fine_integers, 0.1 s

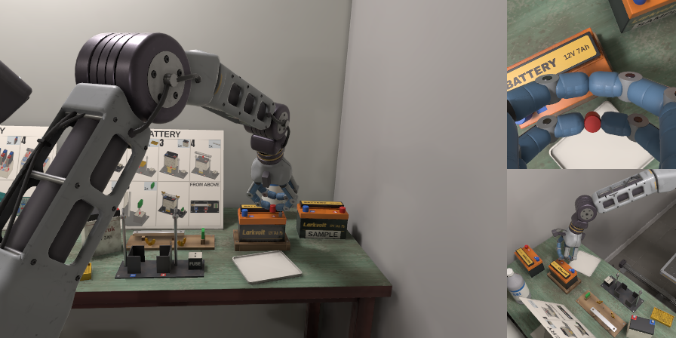R 727 622 123, 18 41 -89, 91 -42 0, 0, tips 18 -8 131, 18 5 131, -18 15 130, -18 -14 130. Camera 565 -303 454, 11 96 -25, 99 -10 4
72698,62225,12254,-23858,-15319,-5604,0,1842,-790,13068,1842,541,13082,-1842,1472,13046,-1842,-1384,13034

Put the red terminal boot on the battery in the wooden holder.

74456,64057,11859,-22836,-16408,-5456,37,1842,-633,12937,1842,195,12877,-1842,1093,12862,-1842,-1026,12882
